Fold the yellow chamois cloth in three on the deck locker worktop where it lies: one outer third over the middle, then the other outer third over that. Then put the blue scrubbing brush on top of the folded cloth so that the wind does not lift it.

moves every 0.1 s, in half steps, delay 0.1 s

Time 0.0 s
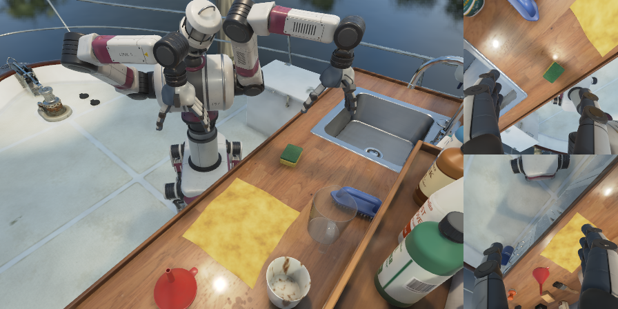C544 R464629419500600500600500507126t500425645i523574647m500574647r477574647e391584447 L579624436500600500400500493126t500576645i523426647m500426647r477426647e509571474

hold
Li500498499r500498499
Li500490495r500490495
Li500486493r500486493
Li500480489r500480489
Li500485491r500485491
Li500487491r500487491
Li500491493r500491493
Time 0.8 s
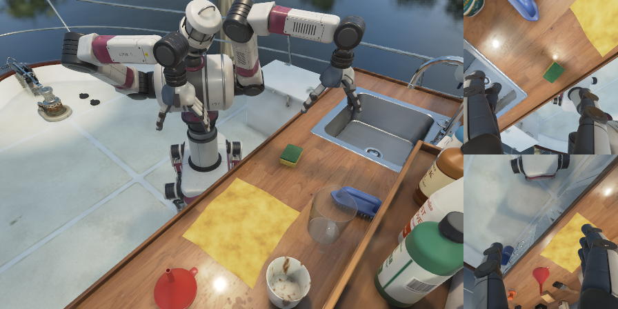C544 R464629419500600500600500507126t500425645i523574647m500574647r477574647e391584447 L579624436500600500400500493126t500576645i523406636m500426647r477406636e509571474

hold
hold
Ri500503499r500503499
Ri500511495r500511495
Ri500517491r500517491
Ri500521487r500521487
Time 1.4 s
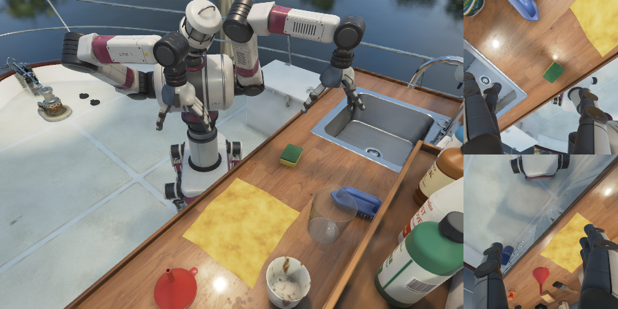C544 R464629419500600500600500507126t500425645i523580644m500574647r477580644e391584447 L578624436500600500400500493126t500576645i523398630m500426647r477398630e509571474

Ri500517489r500517489
Ri500511492r500511492
Ri500507494r500507494
hold
hold
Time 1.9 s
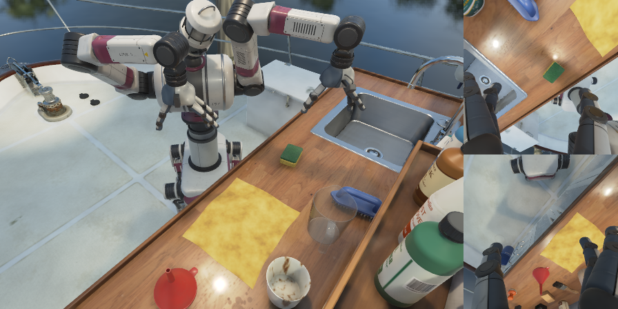C544 R464629419500600500600500507126t500424645i523601630m500574647r477601630e391584447 L578624436500600500400500493126t500576645i523398630m500426647r477398630e509571474

L500502500
L497510500504502501500
L493522502512502504500e509502495
L491536505519504508500e519502492
L488546509528508509500e524502488
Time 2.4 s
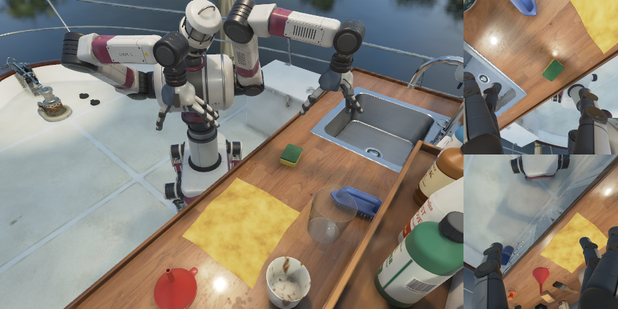C544 R464629419500600500600500507126t500424645i523602629m500574647r477602629e391584447 L577628436498600506400498494126t500576645i523398630m500426647r477398630e510571473

L484556511535510510500e531506483
L480560512540514511500e535508481
L479564514545518510500e540512478
L479562514548522507500e543512477
L480560512549526505500e548514477
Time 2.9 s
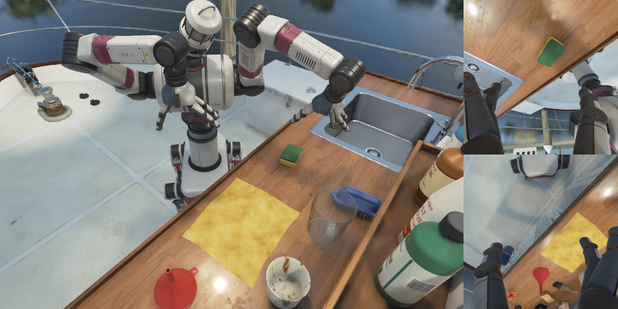C544 R464629419500600500600500507126t500424645i523602629m500574647r477602629e391585447 L573643440493591542401490505126t500576645i523398630m500426647r477398630e518573469

L483554509546532503500e551516476
L486550502544536499500e553520478
L489544491539542495500e556524477
L492536478531546493500e556524480
L493530467522548492500e552524482
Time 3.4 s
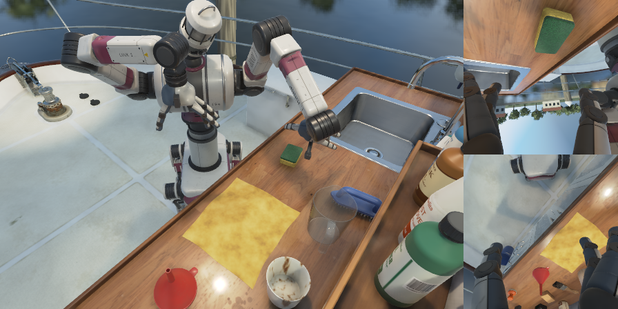C544 R464629419500600500600500507126t500424645i523602629m500574647r477602629e391585447 L569656441514567573407484532126t500576645i523398630m500426647r477398630e531578462

L493526454511548489500e555526484
L491520443500548487500e557528486
L489512433490546487500e555526492
L485502428481542488500e551526494
L476496423473536492500e546524496
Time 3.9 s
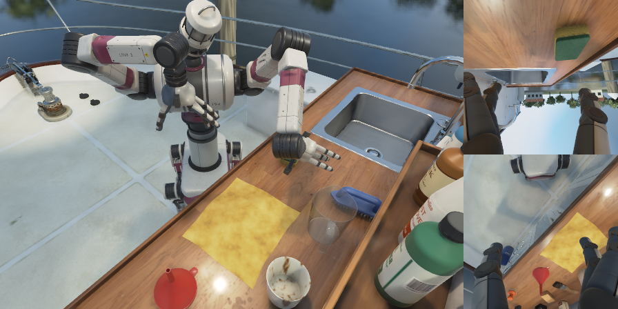C544 R464629419500600500600500507126t500424645i523602629m500574647r477602629e391584447 L567661426551561561427493568126t500576645i523398630m500426647r477398630e546584459

L456496416462530506500e538518499
L426494410455524526500e529510505
L390490407452522546500e518502509
L365478410452518559500e509494512
L358462423457516563500
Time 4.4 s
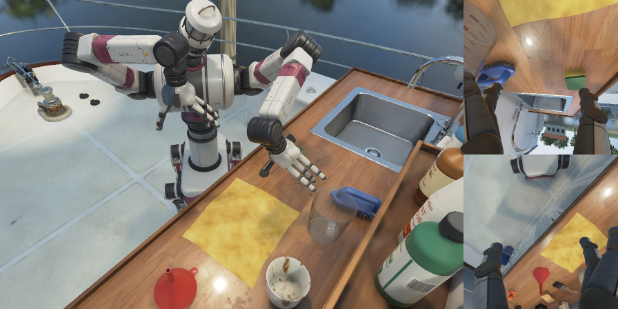C544 R464629419500600500600500507126t500424645i523602629m500574647r477602629e391584447 L548659402546586521444510582126t500576645i523398630m500426647r477398630e554588459

L371452438462514556500
L395454456470510545500
L425464472480508532500
L455476483488504521500
hold
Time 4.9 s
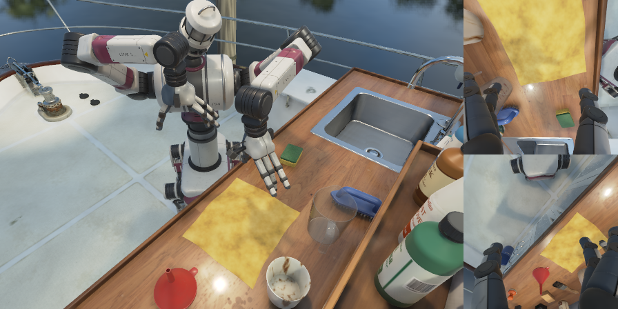C544 R464629419500600500600500507126t500424645i523602629m500574647r477602629e391584447 L520649388509599492448511585126t500576645i523398630m500426647r477398630e555586461

L496498499
hold
hold
R484504501500494500500t500503500m500497500 L498508486500510497500t500497500m500503500
R468508503500488500500t500512500m500489500 L494514472501522493500t500488500m500512500
R453510502500484500500m500488500 L491520465500526490500m500512500
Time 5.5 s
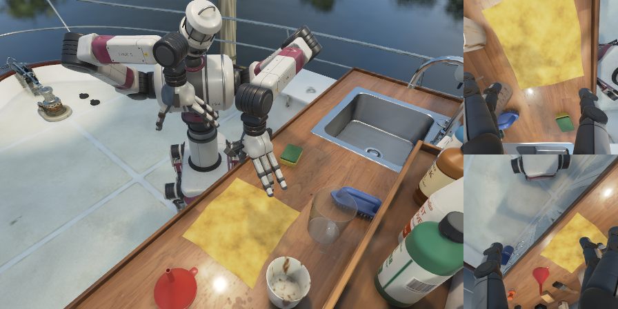C544 R463629419500600500600500509126t500425645i523602629m500573647r477602629e389585447 L519649387507599491450511586126t500575645i523398630m500427647r477398630e554586461

R446512501500480500500t500510499m500489499 L491520465499526489500t500490499m500511499
R440512502500478500500t500508499m500490499 L494520465499526489500t500492499m500511499
R435514503500476500500t500507500m500489500 L493520464500528490500t500493500m500512500
R432514503502476501500t500506500m500488500e439526503 L493522464501528488500t500494500m500513500
R432514503502476501500t500506500m500487500e442530503 L493520464499526489500t500494500m500513500
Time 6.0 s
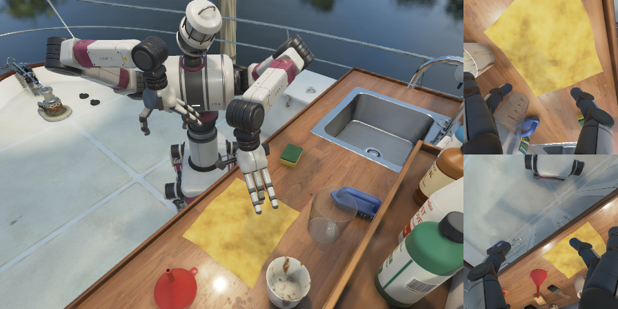C544 R448632420500600499596500527097t500440645i523602629m500555646r477602629e375588448 L517654377514598489474515596096t500560645i523398630m500446646r477398630e547591453

R433514501500476500500t500507500m500488500 L493520464499526489500t500493500m500512500
R434516504500476500500t500508500m500488500 L493522464500528490500t500492499m500512500
R432516503500476503500t500509500m500488500 L493520464500528490500t500491499m500512500
R432514503500476503500t500509500m500488500 L494518465499526489500t500490500m500512500
R435514503500476500500t500510500m500488500 L494520465499526489500t500490500m500512500
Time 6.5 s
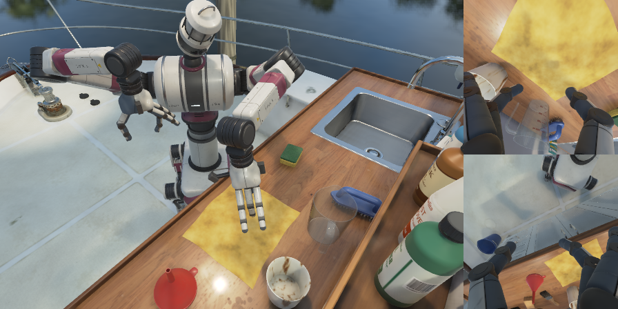C544 R430636420500600500588500548069t500449645i523602629m500536647r477602629e358596451 L515659367520597485501515599068t500551645i523398630m500464646r477398630e540597447

R433516501500476500500t500509500m500495500e448536518 L493520464499526489500t500490500m500505500e482528478
R432516503502476501500t500509500m500495500e450538519 L493522464500528490500t500489500m500505500
R435514503502476501500t500511500m500497500e453536522 L494522465500528490500t500488500
R436512504500476500500t500512500 L493518467499526489500t500488500
R436514504499478502500t500512499 L493520464499526489500t500495500
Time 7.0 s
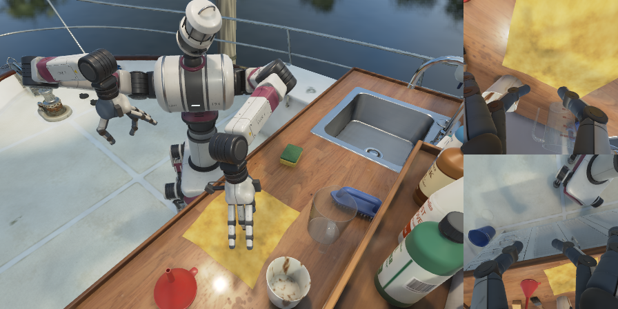C544 R412640421500600500575500567046t500462645i523602629m500526647r477602629e344605457 L513665358525595479527514595043t500536645i523398630m500475646r477398630e534604441

R443512502500480503500t500503499i500500501m500494499r500500501 L493522464500528490500t500495499i500501500m500510498r500501500
R453510502502482501500t500509497i500497503m500484495r500497503 L494522465500528490500t500497500i500499499m500500501r500499499
R463508502500486500500t500502499i500500501m500497499r500500501 L494520465499528489500t500495500i500499499m500498500r500499499
R473506502500490500500t500509499i500497503m500493498r500497503 L494520465499526489500t500496499i500498498m500502499r500498498
R486504499t500501501i500501499m500509503r500501499 L494520465499526489500t500497500i500497497m500498500r500497497
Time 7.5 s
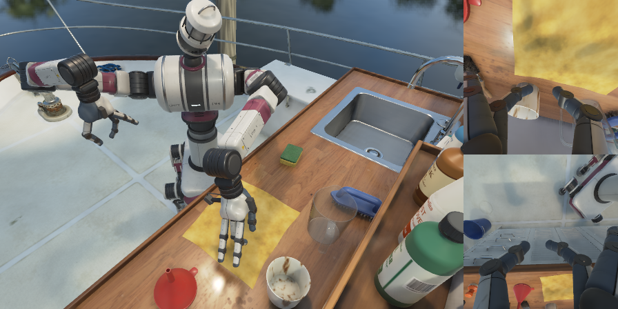C544 R398643422500600500561500579023t500474644i523601630m500515644r477601630e335612463 L512670348528592473551510585032t500528645i523400631m500478647r477400631e528611437

L497524465500526490500
R500500500 L499526466499526492500
Ri500503497r500503497 L500526467499522492500
L502526468499518494500
L502530468500516497500
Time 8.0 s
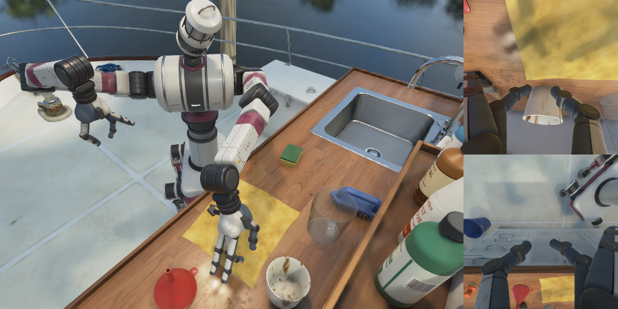C544 R396644422500600500560500580030t500475645i523600631m500523647r477600631e335613464 L511676339529589466570504571031t500526645i523400632m500477646r477400632e521620433

L503530470498514499500
L506526476498510499500
L503516487
hold
hold
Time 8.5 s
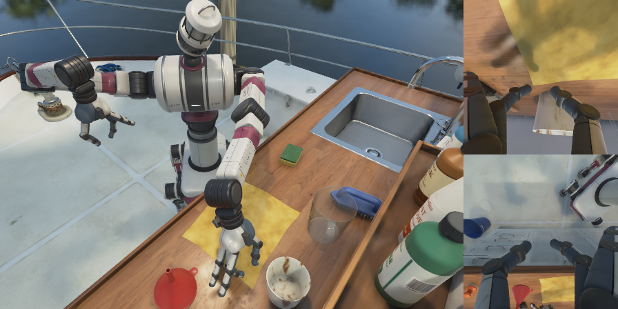C544 R396644422500600500560500580031t500475645i523600631m500523647r477600631e335613464 L512683332526589463577503563031t500525645i523400632m500477646r477400632e516631431

hold
R500500500
L502502501
L503514502
L506528505
L505534504
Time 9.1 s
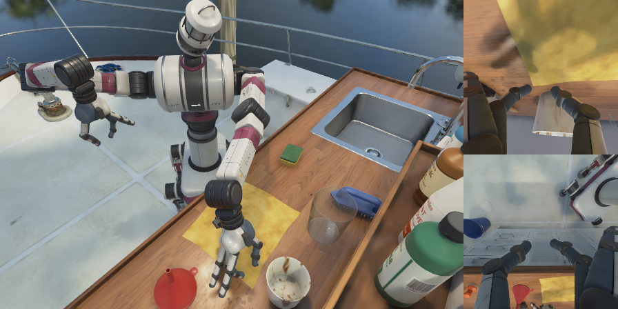C544 R396644422500600500560500580031t500475645i523600631m500523647r477600631e335613464 L512685333527589463577504563031t500525645i523400632m500477646r477400632e518630431

L502528501
L502518501
hold
hold
Lt500502501
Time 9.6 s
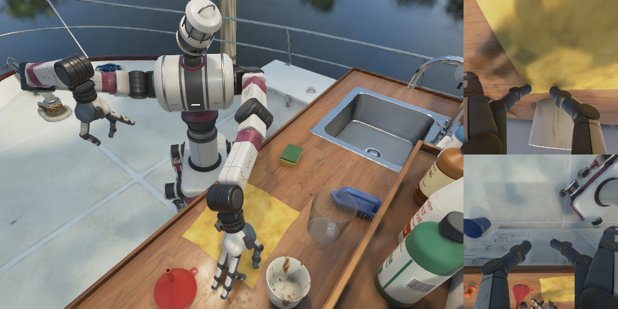C544 R396644422500600500560500580031t500475645i523600631m500523647r477600631e335613464 L513689333527589462577503564029t500524644i523400632m500477646r477400632e519631431

Lt500499501i500497497m500504500r500497497
L500510500t500498501m500505500
L502510501t500497501
L503510502m500505500
L505510504t500497501i500497497m500505500r500497497
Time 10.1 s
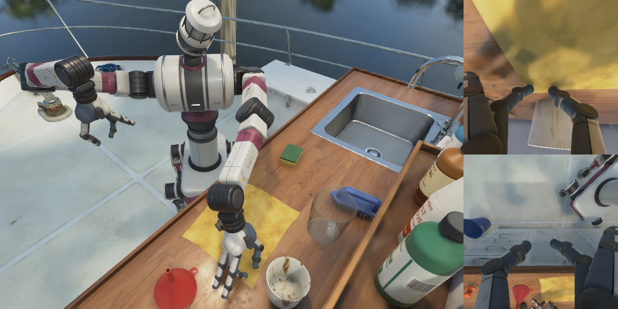C544 R396644422500600500560500580031t500475645i523600631m500523647r477600631e335613464 L514689334527589463577503564022t500521644i523400632m500481646r477400632e520630431

L505510504500502503500t500497501m500505500
L505510504t500498501m500505500
L505510504t500498501m500505500
L503510502t500498501m500505500
Lt500498502m500505500e513502500
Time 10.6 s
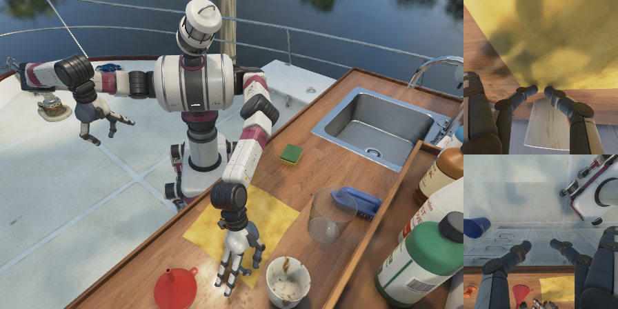C544 R396644422500600500560500580031t500475645i523600631m500523647r477600631e335613464 L515689335527589462578503563008t500514643i523401632m500488647r477401632e524627432

L500510500m500505500
L500510500t500498501m500505500
Lt500497501m500505500
Lt500497501m500505500
Lt500496501m500505500
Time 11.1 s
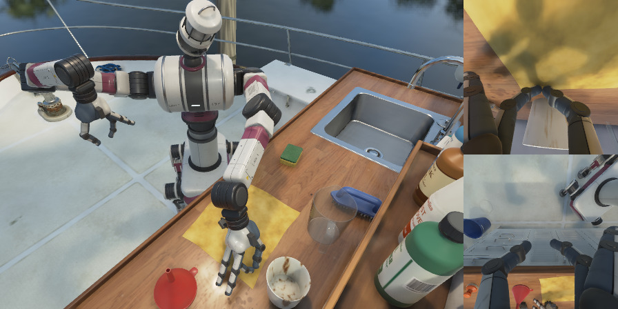C544 R396644422500600500560500580031t500475645i523600631m500523647r477600631e335613464 L516689335527589462578503563000t500511645i523401632m500495647r477401632e525627432

L497510498t500502500m500493499
L497500498t500512500m500484499
L497490498t500518499m500481499
L498488496502496501500t500520499
L497490498502494501500t500511499
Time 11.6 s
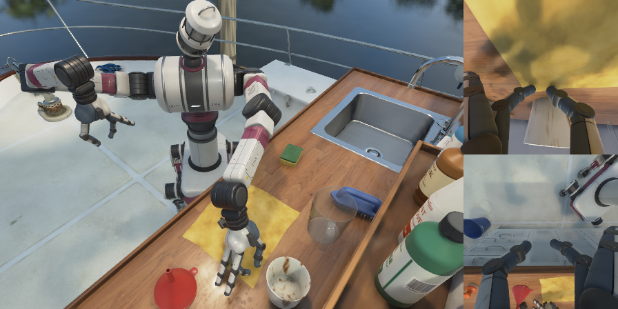C544 R396644422500600500560500580031t500475645i523600631m500523647r477600631e335614464 L515688335526589463577503563023t500522645i523401632m500481646r477401632e525626432

L497500498502494501500t500502500
L496502495502494501500t500497501
L498502493502492501500
L496500495502492501500
L495502496502494501500t500499500
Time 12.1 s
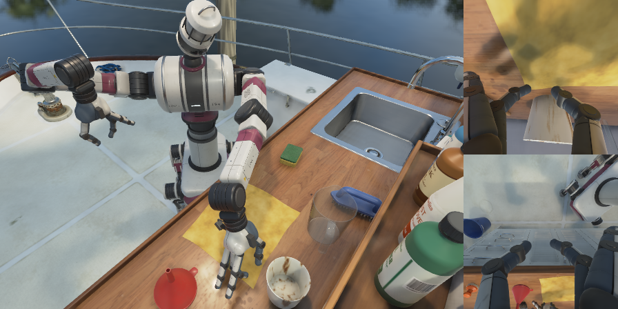C544 R396644422500600500560500580031t500475645i523600631m500523647r477600631e335613464 L514687334527590466573503568032t500526645i523401632m500476646r477401632e519631431

L497504498500494500500e459538501
L498508499500496500500e469532501
L500514500e482520501
L500514500e490514500
L501510498t500496500m500504500
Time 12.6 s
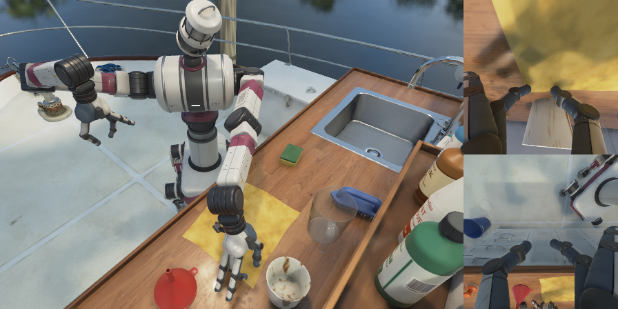C544 R396644422500600500560500580031t500475645i523600631m500523647r477600631e335613464 L514689334528590468571504571032t500526645i523401632m500476646r477401632e510639431

L502508501t500495500m500505500e517490498
L503506502t500495500e538472497
L503506502t500495500m500505500e538468497
L503506502t500495500m500505500e528474499
L504506505t500495500m500505500e524480501
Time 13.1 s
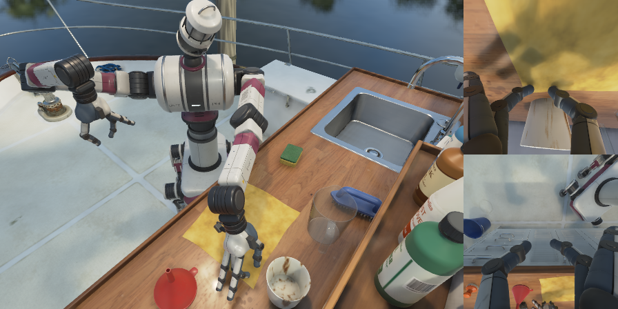C544 R396644422500600500560500580031t500475645i523600631m500523647r477600631e335613464 L515689334529590468571503571021t500521645i523401632m500482646r477401632e515635431

L504506505t500495500m500505500e522484502
L505506504t500495500m500505500e517488501
L503506502t500496500m500505500
L502506501t500496500m500505500
Lt500496500m500505500
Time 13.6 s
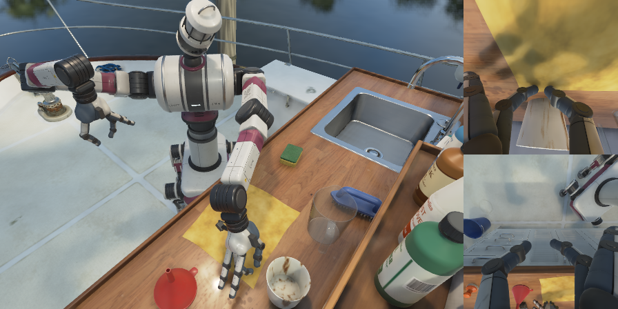C544 R396644422500600500560500580031t500475645i523600631m500523647r477600631e335613464 L516689335528590468571503571008t500515645i523401632m500489647r477401632e520631431

L500506500t500496500m500505500
Lt500496500m500505500
Lt500496500m500505500
Lt500496500m500505500
L498504499t500502500m500493499
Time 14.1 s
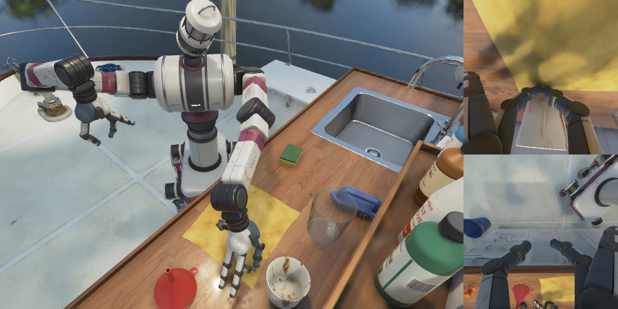C544 R396644422500600500560500580031t500475645i523600631m500523647r477600631e335613464 L516689336528590468571503571000t500511645i523401632m500495647r477401632e520630431

L498496499t500512500m500484499
L498488499t500519499m500481499
L497486498500502500500
L495492496501502498500t500508500
L492502494t500501500
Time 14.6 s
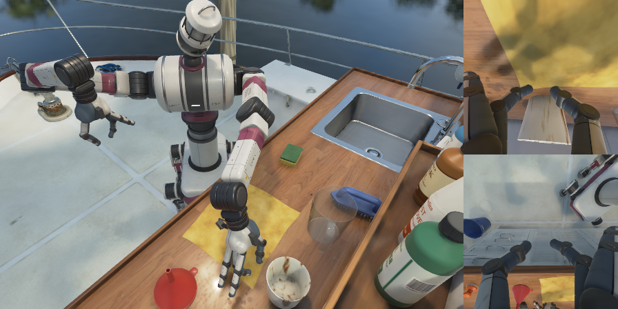C544 R396643422500600500560500580031t500475645i523600631m500523647r477600631e335613464 L516686335528590467571503570031t500526644i523401632m500478646r477401632e520630431

L493504492503502500500
L494502495
L496502499501500498500e463534502
Le472526501
L497504500501502498500
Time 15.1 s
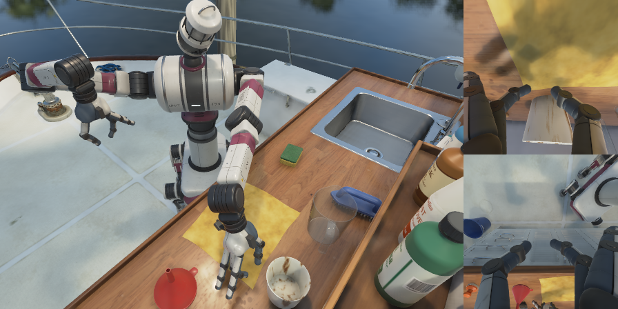C544 R396644422500600500560500580031t500475645i523600631m500523647r477600631e335613464 L514687334528591469572501570032t500526645i523401632m500476646r477401632e510639431

L498506499e507496501
L499512502e516490499
L499514502e516490499
L502512501
hold
